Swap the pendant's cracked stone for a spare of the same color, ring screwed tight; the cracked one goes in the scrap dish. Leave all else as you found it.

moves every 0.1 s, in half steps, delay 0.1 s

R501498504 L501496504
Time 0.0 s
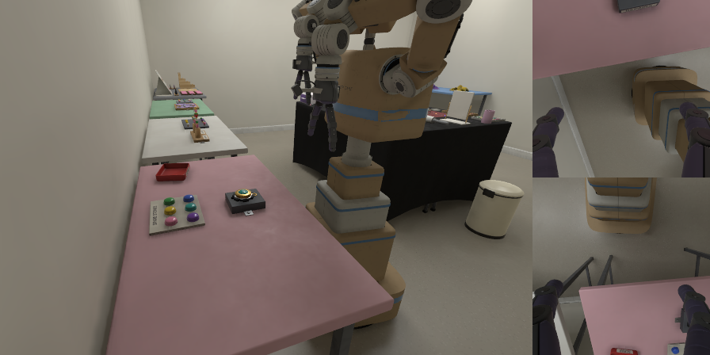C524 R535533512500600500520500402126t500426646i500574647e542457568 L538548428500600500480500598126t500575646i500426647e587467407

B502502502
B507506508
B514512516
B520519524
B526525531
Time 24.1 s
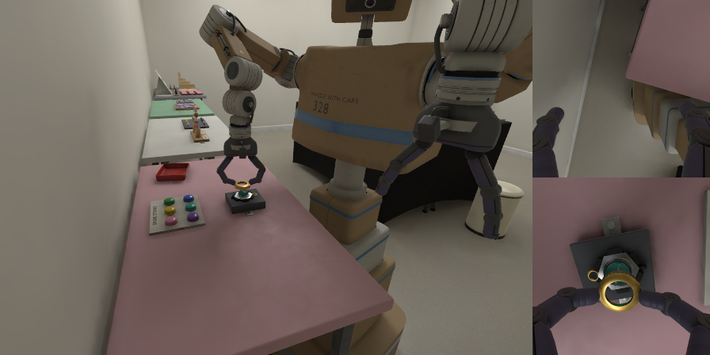C524 R482584435500600500401500489038t500470631i500525630e466479476 L561548338500600500438500578126t500575646i500426647e614467341

R466500590t500508497i500488496
R469514581t500507498i500489497e460522569
R476530565e461546554
R483540545i500490496e468552534
R491544527e479548512
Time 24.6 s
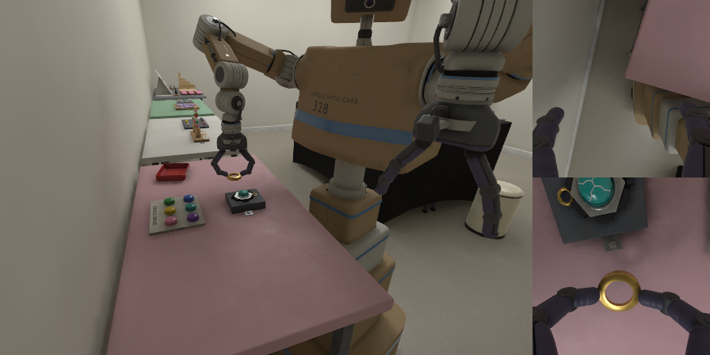C524 R474590454500600500401500489038t500470631i500525631e456486492 L560548338500600500438500578126t500575646i500426647e614467341

R498542511e484548502
R500536506e489546498
R501522502e493530498
R501512502t500506498i500492497e496516500
R501504502t500502499i500497499e500506496
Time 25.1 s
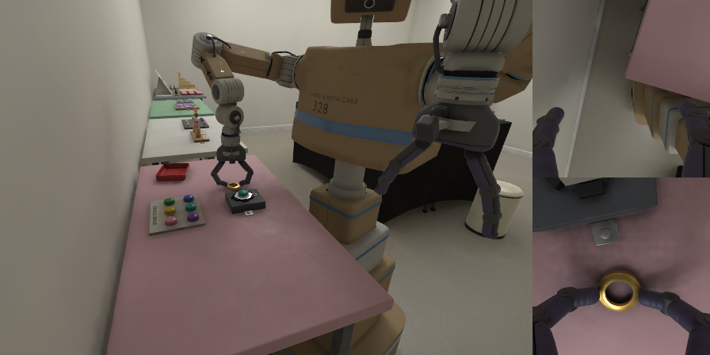C524 R474598455500600500401500489038t500470631i500525631e453495493 L560548338500600500438500578126t500575646i500426647e614467341

Rt500499500i500501500
Rt500496500i500503500
R501502502t500494502i500505501
Rt500494504i500510503
Rt500498501i500507502
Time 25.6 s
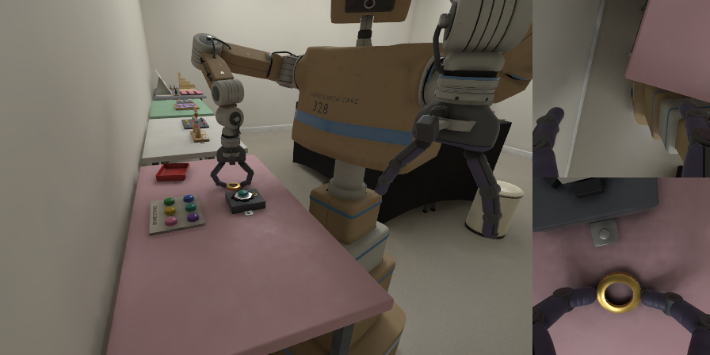C524 R474599455500600500401500489049t500465632i500530632e453496492 L560548338500600500438500578126t500575646i500426647e614468341

Rt500501500i500504501
hold
hold
R501486502
R501472502
R501452502
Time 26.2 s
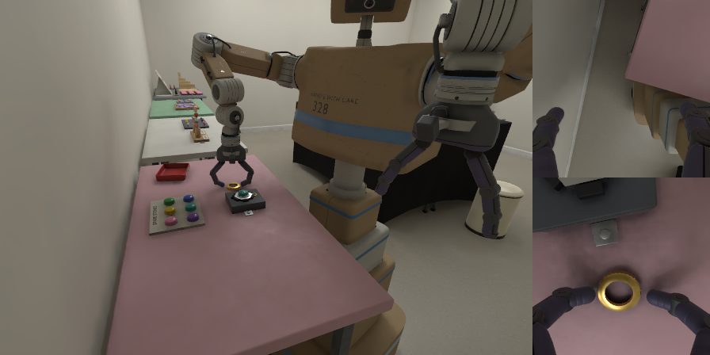C524 R474596455500600500401500489052t500465632i500534633e454494493 L560548338500600500438500578126t500575646i500426647e614468341

R502436499
R505436496
R505446492
R506466489
R508482486
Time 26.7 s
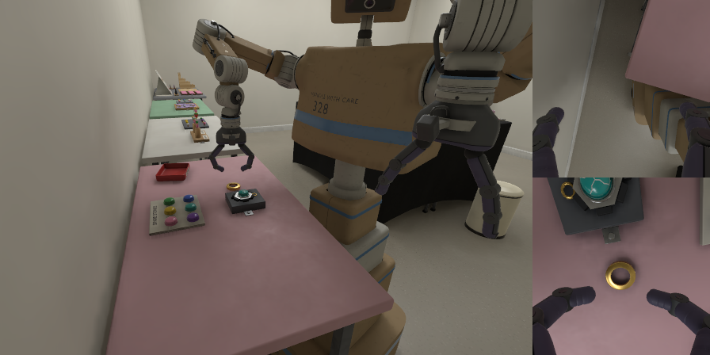C524 R475582453500600500401500489052t500465632i500534633e456484495 L561548338500600500438500578126t500575646i500426647e614468341

R505492492
R502496499
hold
hold
Rt500499502i500501502
Rt500491508i500510509
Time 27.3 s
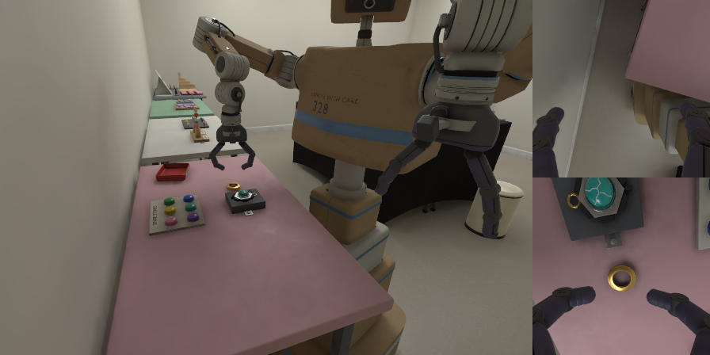C524 R475581452500600500401500489052t500465632i500534633e456484494 L560548338500600500438500578126t500575646i500426647e614468341

Rt500476514i500525514
Rt500468512i500532512
Rt500471505i500527505
Ri500516500
hold
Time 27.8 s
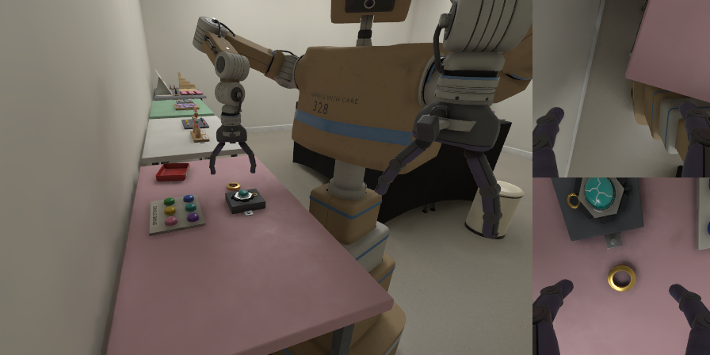C524 R475581452500600500401500489124t500429647i500570647e456484494 L560548338500600500438500578126t500575646i500426647e614468341

hold
hold
R504492494t500512500i500488500
R509486484
R516486464t500510499i500489500
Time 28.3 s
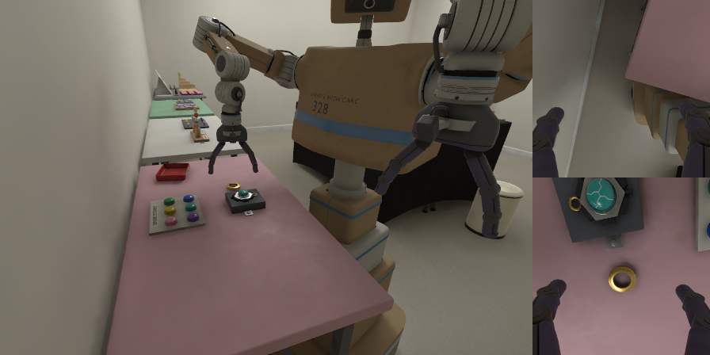C524 R476580450500600500401500489112t500435647i500564647e457483493 L560548338500600500438500578126t500575646i500426647e614468341

R525490443t500507499i500489499
R530494433t500506500i500489500e527496432
R531496430t500506500i500488500
R527498438t500506500i500487500
R521500453t500507500i500488500
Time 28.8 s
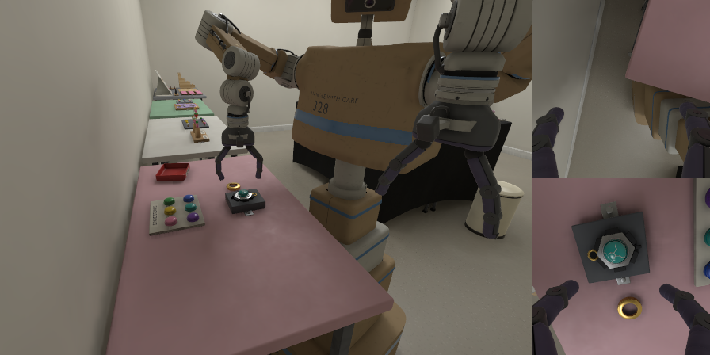C524 R483579433500600501401500489086t500446646i500548647e464482476 L561548338500600500438500578126t500575646i500426647e614467341

R514500469t500507500i500488500
R509502484t500508500i500488500
R504500494t500508500i500488500
Rt500508500i500490500
Rt500508500i500495500
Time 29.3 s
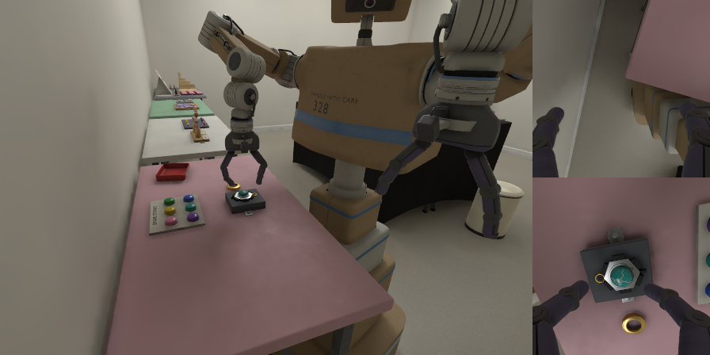C524 R485580427500600501401500489056t500458646i500531647e467483471 L561548338500600500438500578126t500575646i500426647e614467341

Rt500511500i500496500
R501498502t500512500i500498500
Rt500502499i500494499
R499506503t500503500i500499500
R497514503t500504499i500496499
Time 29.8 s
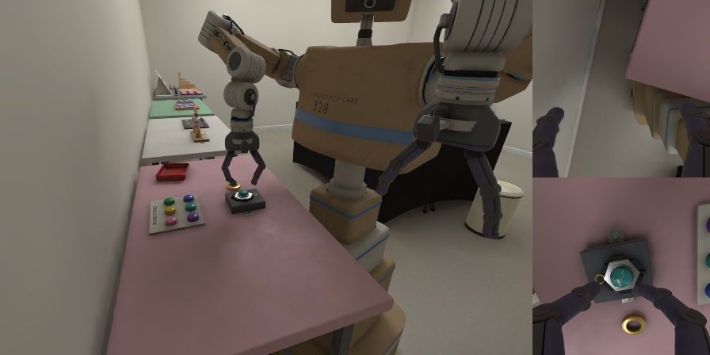C524 R485580427500600500401500489041t500468646i500525646e467484471 L561548338500600500438500578126t500575646i500426647e614467341

R497520503t500509499i500492498
R499522503t500501500i500501500
R501520504t500500501i500504501
R501516504t500503501i500498502
R501512502t500511500i500497500
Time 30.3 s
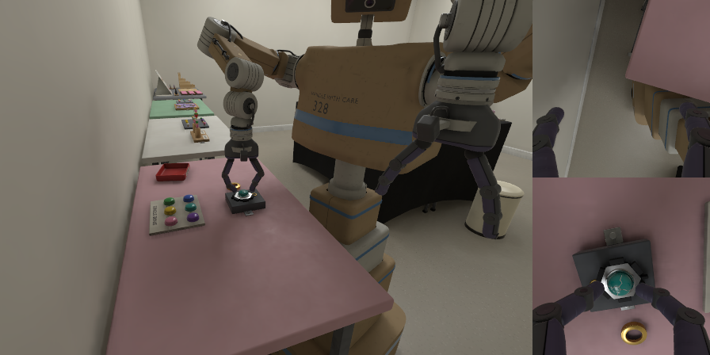C524 R485586427500600501401500489034t500474646i500524647e466488470 L561548338500600500438500578126t500575646i500426647e614467341

R501506502t500508500i500495500
Rt500505500i500495500
Rt500499500
Rt500504499i500496499
Rt500508498i500492497
Rt500512496i500488495
Rt500511496
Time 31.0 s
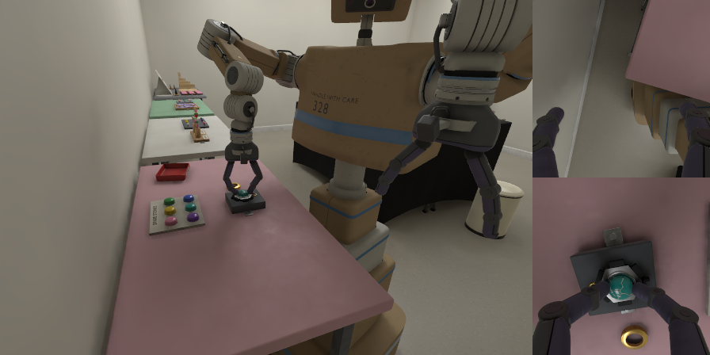C524 R485587427500600500401500489022t500480646i500520647e466489469 L561548338500600500438500578126t500575646i500426647e614467341

Rt500510496
R499486503498506501500
R496472506498514501500t500509497
R478466521500520500500
R455468539500524500500
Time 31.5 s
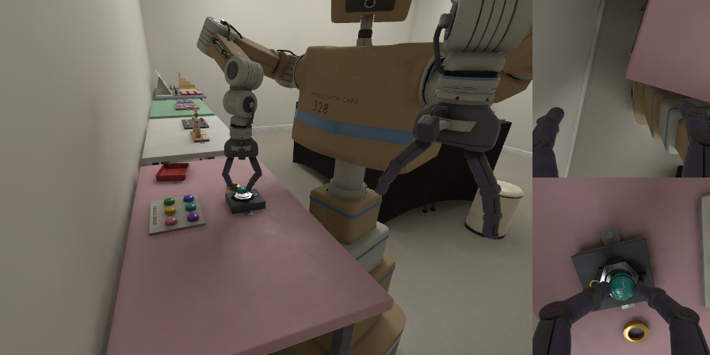C524 R483583429500600500400500498022t500481646i500520646e464486473 L561548338500600500438500578126t500575646i500426647e614467341

R434476556500528500500
R420488565500528500500
R415496569502528499500
R415496569500528500500e477500573
R416498571500528500500
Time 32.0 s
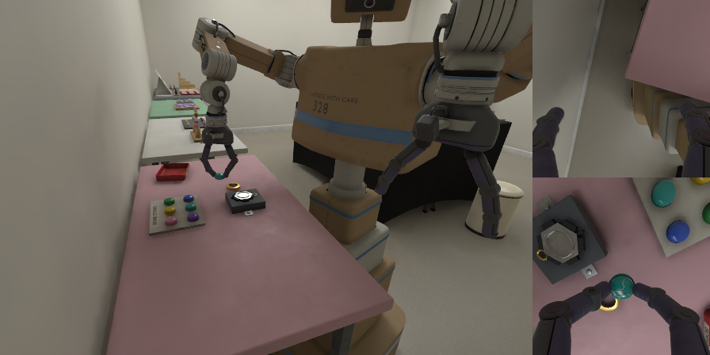C524 R461580445500600500403501524022t500481646i500520646e456485494 L560548338500600500438500578126t500575646i500426647e614467341

R418498570501528502500
R417498569501528502500
R417498569501528502500
R415498569501528502500
R418498566501528502500
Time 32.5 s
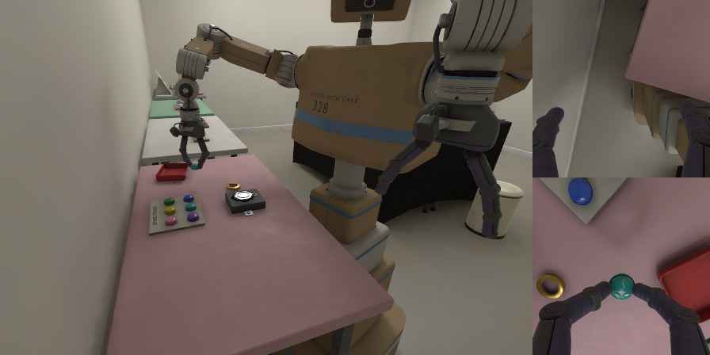C524 R438580464500600500413500549022t500481646i500520646e453487512 L560548338500600500438500578126t500575646i500426647e614467341

R418498566500528500500
R424500564501528502500
R436504555501528502500
R448508544501528502500
R469512525501524502500
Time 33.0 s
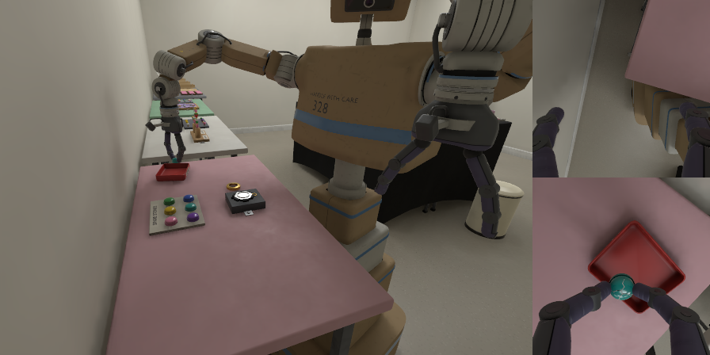C524 R419582480501600499429501570022t500481646i500520646e453491518 L560548338500600500438500578126t500575646i500426647e614467341

R485514512501518502500
hold
R501500502501502502500
hold
hold
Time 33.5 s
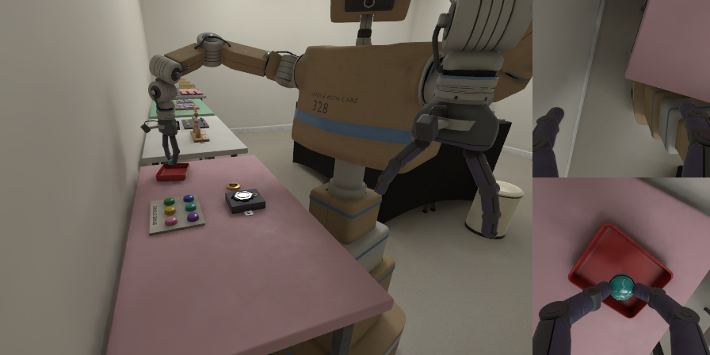C524 R417584481500600500435500576022t500481646i500520646e452493518 L560548338500600500438500578126t500575646i500426647e614467341

hold
hold
R504496499
R506496498
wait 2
R503506501
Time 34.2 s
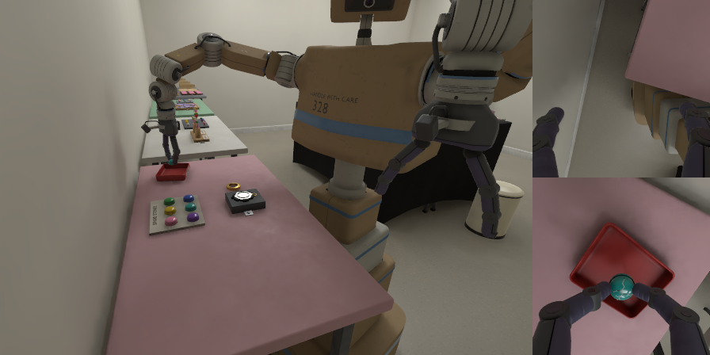C524 R417584481500600500435500576022t500481646i500520646e452493518 L560548338500600500438500578126t500575646i500426647e614467341

R503516501
R503526501
R503532501
R500530500e495526491
R502524499e495526493
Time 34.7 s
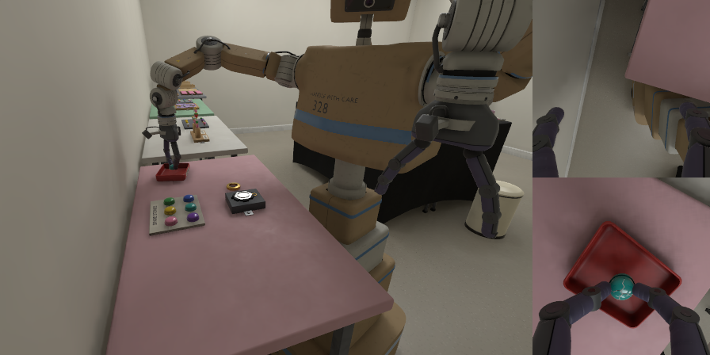C524 R417591481500600500435500576022t500481646i500520646e451497517 L560548338500600500438500578126t500575646i500426647e614467341

R503516501e497520497
R503508501t500506498i500490496e498516494
Rt500502499i500497499
R503496501t500499500i500501500
R503496501500500500500t500497500i500503500
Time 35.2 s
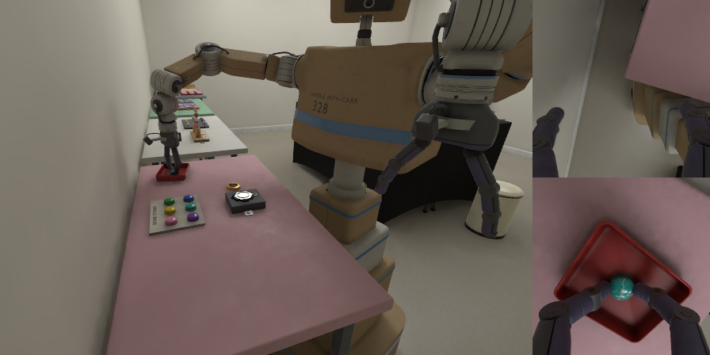C524 R417594481500600500435500576023t500480646i500520646e451500517 L560548338500600500438500578126t500575646i500426647e614467341

Rt500495500i500505500
Rt500493500i500506500
Rt500495500i500504500
hold
hold
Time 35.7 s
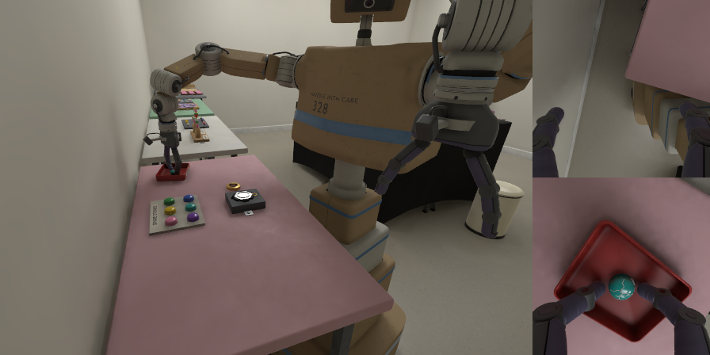C524 R417594481500600500435500576037t500473646i500527646e451500517 L560548338500600500438500578126t500575646i500426647e614467341

hold
R503482501
R502464499500498500500
R508444488500496500500
R519432471500496500500
R533444442500496500500
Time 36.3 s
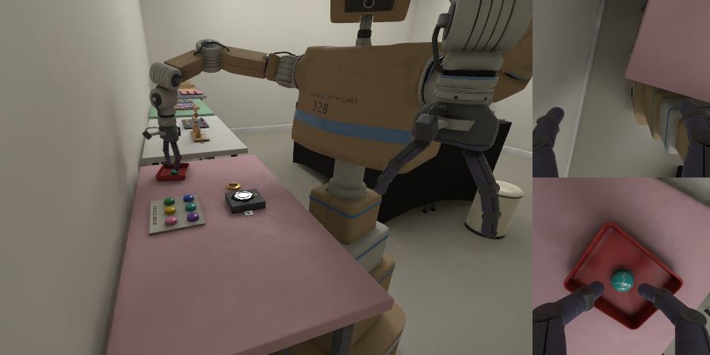C524 R418585479500600500434500575037t500473646i500527646e452495517 L560548338500600500438500578126t500575646i500426647e614467341

R543464417500496500500
R550482403500496500500
R553492400500496500500
R552498402499496498500
R550498403499494498500
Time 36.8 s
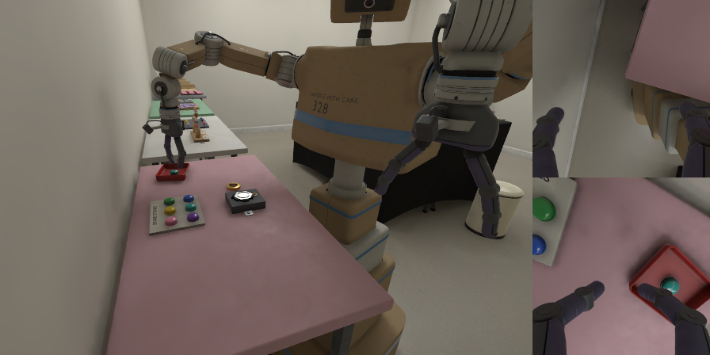C524 R430579455499600500431499572037t500473646i500527646e453492499 L560548338500600500438500578126t500575646i500426647e614467341

R549498404
R550498401500496500500
R548500408500496500500
R546502414498494501500
R540506427
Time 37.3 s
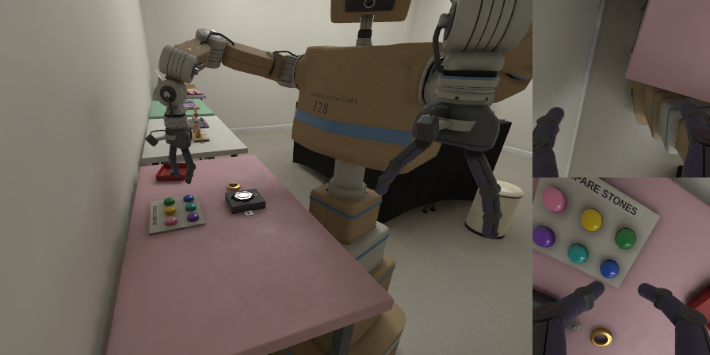C524 R443579428500600501428500569037t500473646i500527646e461494474 L560548338500600500438500578126t500575646i500426647e614467341

R530512445498496501500
R518516469498496501500
R508516488
R502510499
hold
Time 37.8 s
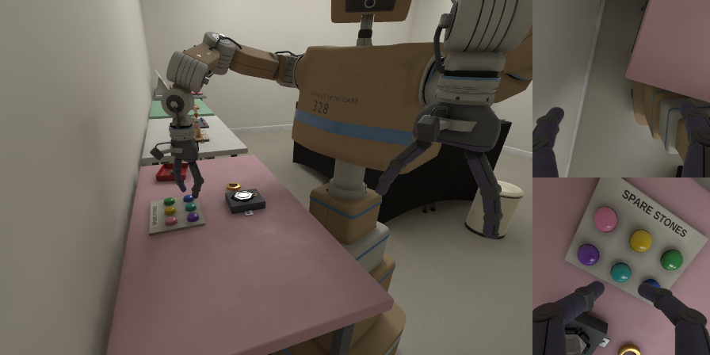C524 R449583417500600500425500567037t500473646i500527646e466497466 L561548338500600500438500578126t500575646i500426647e614467341

hold
R501496504500498500500
hold
hold
hold
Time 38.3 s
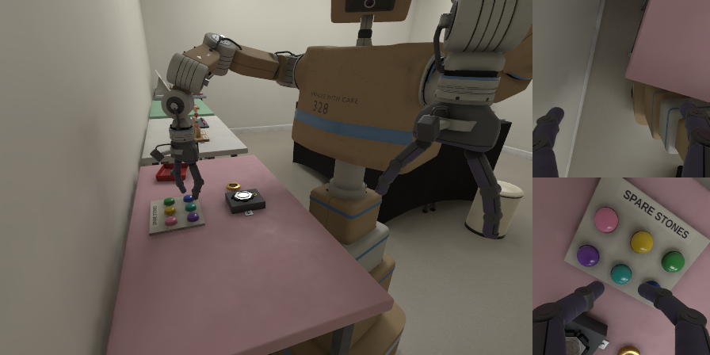C524 R449583417500600500425500566037t500473646i500527646e466497466 L561548338500600500438500578126t500575646i500426647e614467341

hold
R500498506
hold
R500498506
hold
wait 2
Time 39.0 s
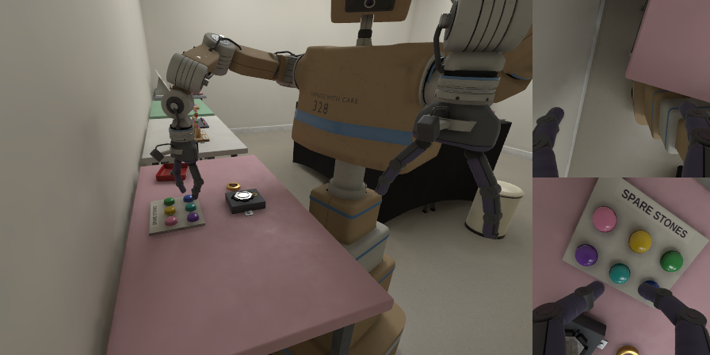C524 R448584417500600500425500566037t500473646i500527646e465497466 L561548338500600500438500578126t500575646i500426647e614467341

R501506504
R503514503
R503520503
R501524504
R499524503
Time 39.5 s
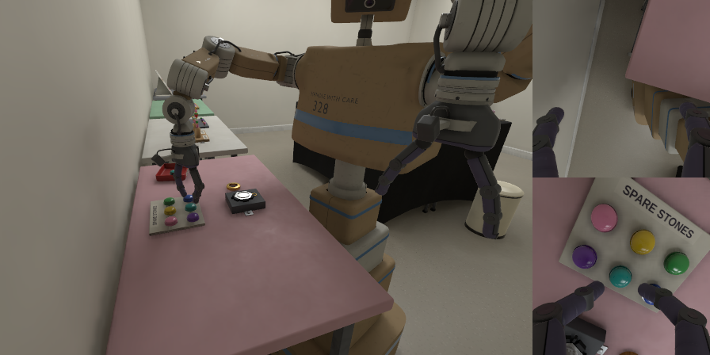C524 R449588417500600500425500566037t500473646i500527646e465500466 L561548338500600500438500578126t500575646i500426647e614467341

R501522502
R501516504
R501512504t500506500i500494500
R501508504t500501500i500498500
R501504504t500505499i500493499
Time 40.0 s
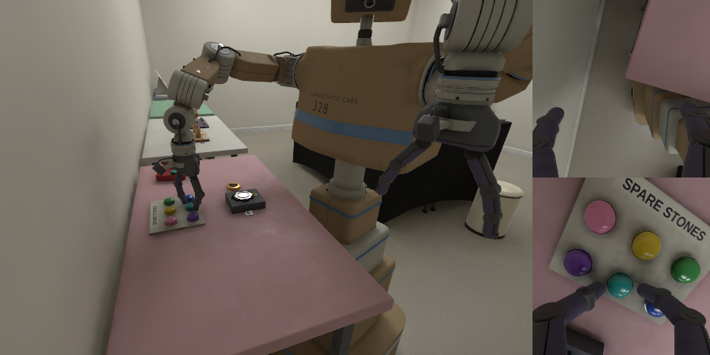C524 R448593417500600500425500566031t500476646i500524646e465503465 L561548338500600500438500578126t500575646i500426647e614467341

Rt500505500i500495500
R501498504t500505500
Rt500504500i500496500
Rt500502499i500496499
Rt500505498i500491497
Rt500508497i500487495
R501496504
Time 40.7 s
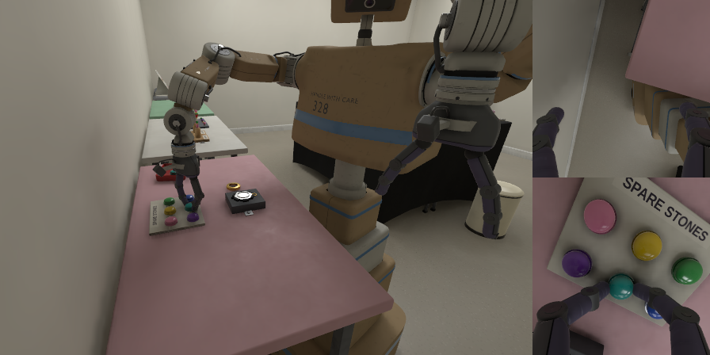C524 R448593417500600500425500566023t500480646i500519646e465503465 L561548338500600500438500578126t500575646i500426647e614467341

R501484504500492500500t500509497i500487496
R504466505500482500500i500488496
R521446509500472500500
R543432516500466500500
R570446524500464500500
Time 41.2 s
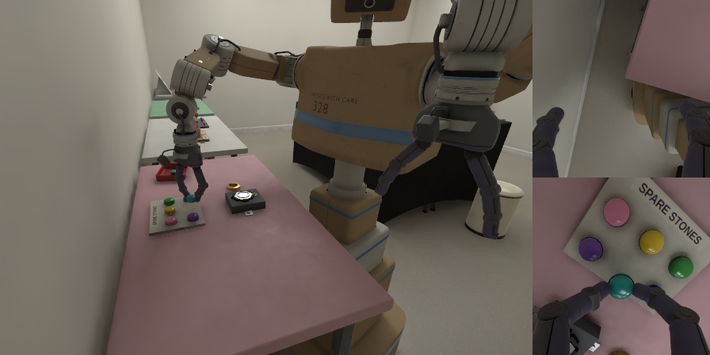C524 R453583418499600500413499550022t500480646i500519646e464495469 L561548338500600500438500578126t500575646i500426647e614467341

R593468530499464498500
R605486534501462497500
R603496533501462497500
R587500526501464497500
R571504522501464497500
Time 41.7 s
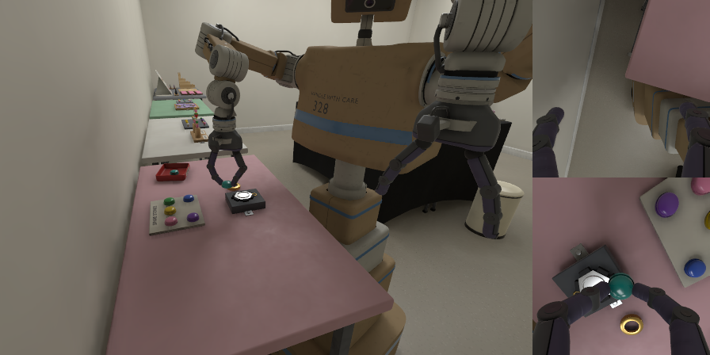C524 R478579426499600500401499517022t500480646i500519646e463489473 L561548338500600500438500578126t500575646i500426647e614467341

R549508515499468498500
R525510510500478500500
R510506505502488499500
R503500503
hold
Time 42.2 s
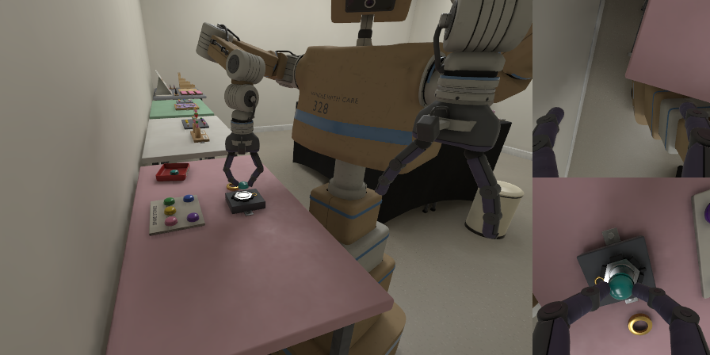C524 R485581427500600500400500499022t500480646i500519646e464490471 L561548338500600500438500578126t500575646i500426647e614467341

hold
R499504503
R499512503
R499518503e500506496
R499518503
R499516503
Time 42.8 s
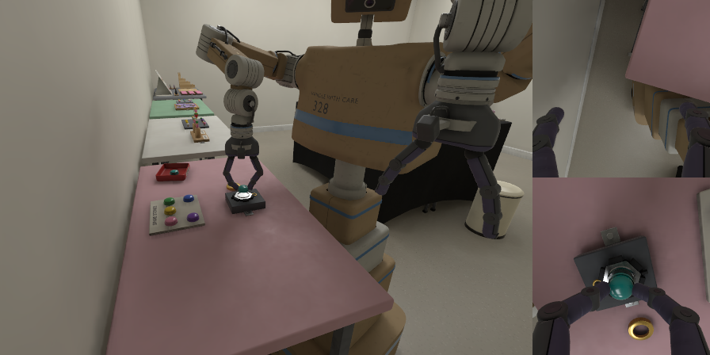C524 R485585427500600501400500499022t500480646i500519646e464491471 L561548338500600500438500578126t500575646i500426647e614467341

R501514502
R501508502
R501504504t500506498i500491497
Rt500502499i500497499
R501498504t500499500i500501500
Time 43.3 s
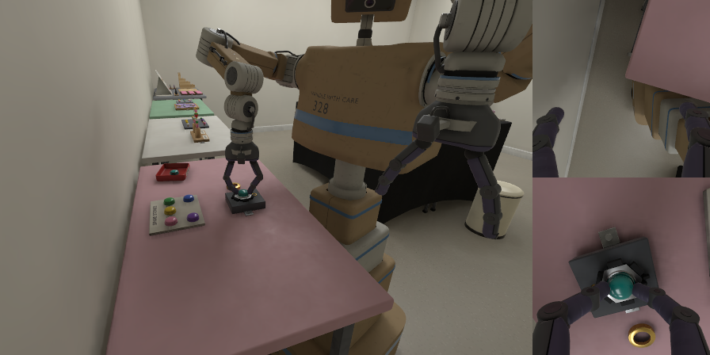C524 R485587427500600500400500499023t500480646i500520646e464493470 L561548338500600500438500578126t500575646i500426647e614467341

Rt500497500i500503500
Rt500495500i500505500
R499496503t500494500i500506500
hold
hold
